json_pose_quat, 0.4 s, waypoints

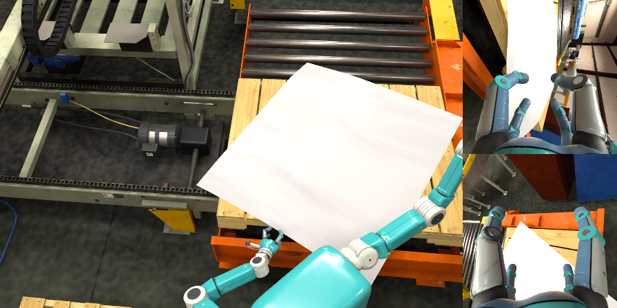R -3 -900 1193, -6 -71 -70, -2 70 -71, 126, tips 0 -73 123, 72 0 123, 0 72 123, -72 0 123. L 378 -146 821, 46 -79 -42, 76 10 65, 51, tips 0 32 123, 32 0 123, 0 -32 123, -32 0 123. Camera -258 442 2845, 46 -29 -84, -62 -78 -6
{"right": {"position": [-0.003, -0.900, 1.193], "rotation": [0.031, -0.001, -0.922, 0.385], "gripper": 0.126, "thumb": [0.000, -0.073, 0.123], "index": [0.072, 0.000, 0.123], "middle": [0.000, 0.072, 0.123], "ring": [-0.072, 0.000, 0.123]}, "left": {"position": [0.378, -0.146, 0.821], "rotation": [0.536, 0.668, 0.512, -0.069], "gripper": 0.051, "thumb": [0.000, 0.032, 0.123], "index": [0.032, 0.000, 0.123], "middle": [0.000, -0.032, 0.123], "ring": [-0.032, 0.000, 0.123]}}

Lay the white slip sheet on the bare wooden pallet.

{"left": {"position": [0.377, -0.145, 0.825]}}
